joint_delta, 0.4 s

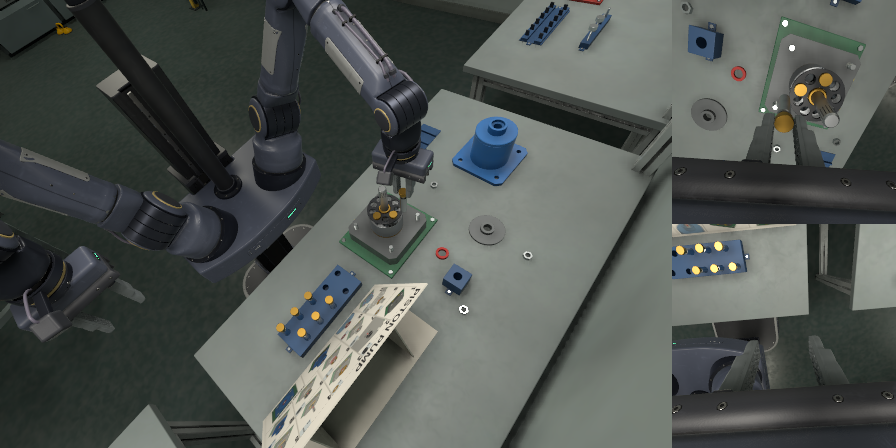R joints 2 -12 2 97 -20 95 -1, 302 -320 1202, 0 0 -100, 0 -100 0, 50. L joints -13 23 -7 95 -19 66 -64, 466 209 1043, 0 0 -100, -98 -19 0, 19. Torso joints 539. Base. Camera 733 -143 1649, -46 28 -84, 74 65 -19

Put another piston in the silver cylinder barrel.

R500501500500500500501500 L523448491595487452478490 B500500500
